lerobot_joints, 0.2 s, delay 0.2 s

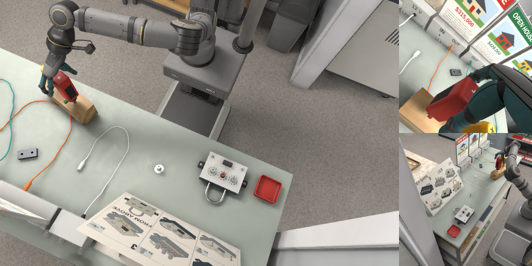R joints -15 54 -93 90 87 75 -66, 473 -290 198, -1 0 -100, 96 -26 0, 81, tips 13 -10 103, 18 89 104, 3 90 105. Torso joints 528. Base. Camera 779 216 990, -39 -7 -92, -39 92 9
{"j1.pos": -15.2, "j2.pos": 53.7, "j3.pos": -92.8, "j4.pos": 90.5, "j5.pos": 86.5, "j6.pos": 74.8, "j7.pos": -65.6, "grip.pos": 100, "thumb_x.pos": 12.6, "thumb_y.pos": -10.4, "thumb_z.pos": 103.3, "index_x.pos": 17.8, "index_y.pos": 89.0, "index_z.pos": 104.3, "middle_x.pos": 3.4, "middle_y.pos": 89.6, "middle_z.pos": 105.3, "t1.pos": 527.8, "forward.pos": 0.0, "left.pos": 0.0, "turn_left.pos": 0.0}

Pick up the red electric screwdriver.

{"j1.pos": -15.6, "j2.pos": 54.4, "j3.pos": -91.3, "j4.pos": 92.9, "j5.pos": 87.9, "j6.pos": 73.0, "j7.pos": -67.6, "grip.pos": 100, "thumb_x.pos": 12.6, "thumb_y.pos": -10.3, "thumb_z.pos": 103.3, "index_x.pos": 17.8, "index_y.pos": 89.0, "index_z.pos": 104.3, "middle_x.pos": 3.4, "middle_y.pos": 89.6, "middle_z.pos": 105.3, "t1.pos": 527.7, "forward.pos": 0.0, "left.pos": -0.2, "turn_left.pos": 0.0}
